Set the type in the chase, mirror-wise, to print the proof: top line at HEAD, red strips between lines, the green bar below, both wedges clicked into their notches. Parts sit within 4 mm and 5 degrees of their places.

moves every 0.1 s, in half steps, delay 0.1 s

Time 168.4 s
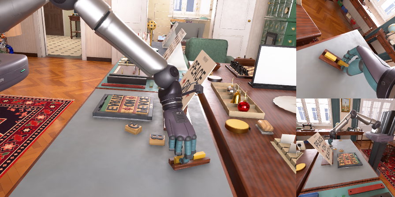C522 R534609397500600501537501407013t515533624i524561626m507561625r490540566l478539559e452502412

Rt501512496i499496498m500497498r500500498l501500498
Rt502520492i498493496m499493496r500500497
Rt502521492i498490497m499491496r500500497l501501497
R498498499i499489496m499490495r500500497
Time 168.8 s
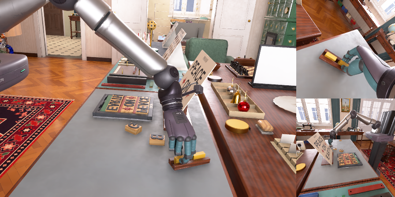C522 R534609397500600501538501407010t515536623i523560625m507560625r490540564l479539558e452502412

R498486499t502518493r500500497l501500498
R498462499r500500497l500500498
R485442514500494500500r500500497l500500498
R460432540500484500500
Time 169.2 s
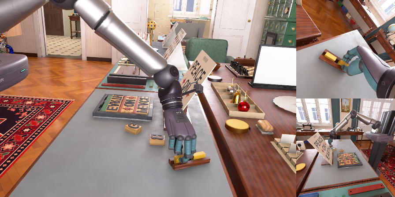C522 R534608397500600501538501407009t515536623i524559625m506560624r490540561l479540555e451501412

R434442571500472500500r500501497l500501498
R412462597500462500500
R401482611500458500500
R394494619500456500500t503519493r499501499l500501498
